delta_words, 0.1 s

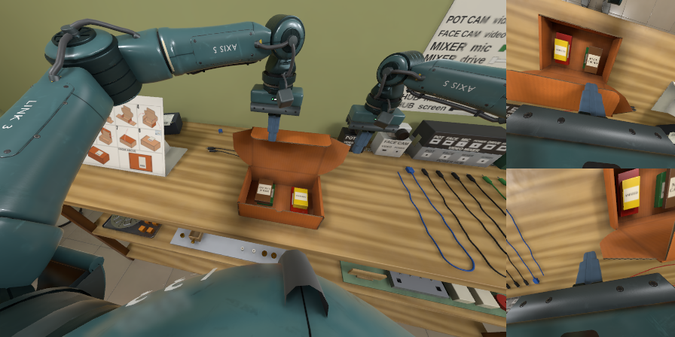R 308 305 399, 0 100 0, -98 0 20, 0. L 52 251 384, -1 100 0, -98 -1 19, 0. Base. Head 12 44. Camera 505, 0 70 72, 100 0 0

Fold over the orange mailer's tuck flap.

R right 0 open 1 L left 32 up 27 away 13 tipaway 0
